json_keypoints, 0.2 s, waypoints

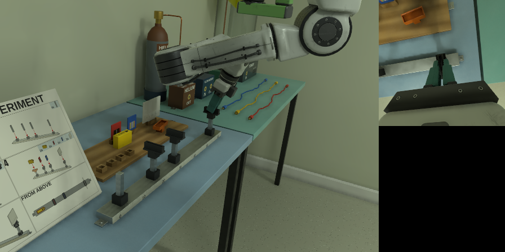R 681 -233 127, 36 0 -93, 1 -100 0, 11. Base. Camera 209 901 541, 41 -83 -37, -88 -47 8
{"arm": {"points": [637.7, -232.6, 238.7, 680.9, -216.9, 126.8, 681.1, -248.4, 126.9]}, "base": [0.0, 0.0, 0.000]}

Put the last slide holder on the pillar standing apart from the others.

{"arm": {"points": [638.0, -232.4, 238.5, 681.0, -209.4, 126.4, 681.3, -255.9, 126.6]}, "base": [0.2, -0.1, 0.000]}
